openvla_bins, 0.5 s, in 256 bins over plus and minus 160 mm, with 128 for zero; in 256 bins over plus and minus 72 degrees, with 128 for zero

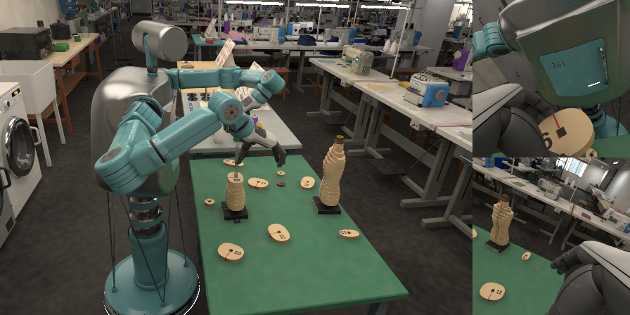R 65 9 957, -6 70 71, 100 1 8, 96, tips 15 -11 123, 21 103 125, 4 104 125. L -3 -122 1315, -21 72 66, 84 -22 50, 61, tips 14 -11 124, 21 -87 126, 4 -87 125. Base. Camera 866, 4 -89 -46

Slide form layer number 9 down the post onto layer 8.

128 128 128 128 128 128 255 128 128 128 128 128 128 128 128 128 128 128 128 128 128 128 122 128 128 128 128 128 128 128 128 128 159 133 101
